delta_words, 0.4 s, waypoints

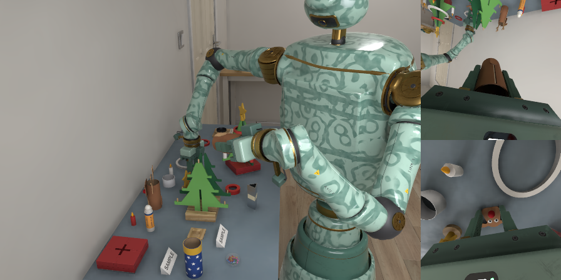R -94 718 1327, 0 100 1, 48 -1 88, 38. L 31 366 810, -54 30 78, -82 0 -57, 45. Base. Camera 1484, -2 40 92, 100 4 0

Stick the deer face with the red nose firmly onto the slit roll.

R left 15 up 149 near 41 cw 6 close 4 L right 0 close 3 B500500500
